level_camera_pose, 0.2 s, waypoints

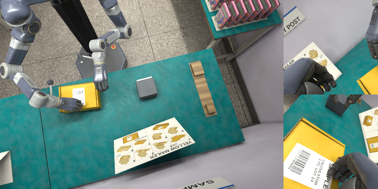R -425 1064 152, -12 99 -1, 99 12 -2, 47, tips 16 16 125, 21 78 125, 3 79 125, -12 78 122, -27 80 110. L -245 991 240, 2 88 -47, -4 47 88, 16, tips 15 -31 124, 21 -62 125, 4 -63 126, -13 -63 122, -27 -65 110. Base. Camera 1937, 0 98 19, 100 0 0
R394766288488599499599512498047t500500500i500500500m500500500r500500500l500500500 L439748310502588453496547588016t500500500i500500500m500500500r500500500l500500500 B500500500

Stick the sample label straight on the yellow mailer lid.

R388768288486599500599514499046m503497500 L438748310503588453496547588016t500500499
